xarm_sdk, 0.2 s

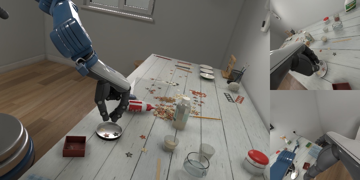R 651 -319 357, 65 37 -66, 44 -89 -7, 136, tips 21 -15 175, 30 148 177, 6 149 178, -18 150 173, -40 147 146. L 903 -139 86, 0 1 -100, -73 -68 -1, 4, tips 21 -54 177, 33 -79 178, 9 -79 178, -14 -57 94, -30 -56 85. Camera 1093 -657 453, -21 88 -43, 94 30 16
right.set_servo_cartesian([651.1, -319.4, 357.4, -174.3, -48.2, 22.2])
right.set_gripper_position(850)
right.move_thumb(21.2, -15.5, 175.3)
right.move_index(29.9, 148.4, 177.0)
right.move_middle(5.6, 149.1, 178.0)
right.move_ring(-17.8, 149.7, 172.7)
right.move_little(-39.9, 147.0, 145.9)
left.set_servo_cartesian([903.0, -139.3, 85.7, -179.7, 0.4, -47.2])
left.set_gripper_position(22)
left.move_thumb(21.5, -54.1, 176.5)
left.move_index(33.2, -78.7, 178.3)
left.move_middle(9.1, -79.3, 178.2)
left.move_ring(-13.9, -57.5, 93.6)
left.move_little(-30.5, -55.6, 84.6)

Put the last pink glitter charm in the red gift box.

right.set_servo_cartesian([651.3, -319.6, 357.2, -174.4, -48.3, 22.3])
left.set_servo_cartesian([902.3, -140.4, 65.8, -179.7, 0.5, -47.2])
left.set_gripper_position(25)
left.move_thumb(21.5, -53.8, 176.6)
left.move_index(33.2, -78.9, 178.4)
left.move_middle(9.1, -79.4, 178.5)
left.move_ring(-13.9, -57.5, 93.3)
left.move_little(-29.7, -55.6, 83.8)
